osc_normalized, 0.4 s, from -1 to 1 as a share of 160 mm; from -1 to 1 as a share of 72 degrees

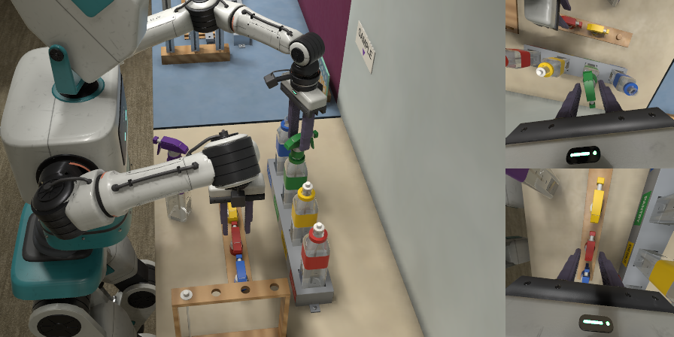R 381 -21 100, 0 0 -100, 100 -1 0, 44. L 551 103 269, 0 -1 -100, -36 93 0, 44. Base. Camera 268 -1012 1241, 11 72 -68, 99 -13 2

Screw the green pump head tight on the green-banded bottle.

[0.000, 0.000, 0.000, 0.000, 0.000, 0.000, 0.31, -0.114, -0.042, -0.001, 0.000, 0.000, 0.000, 0.31, 0.000, 0.000, 0.000]
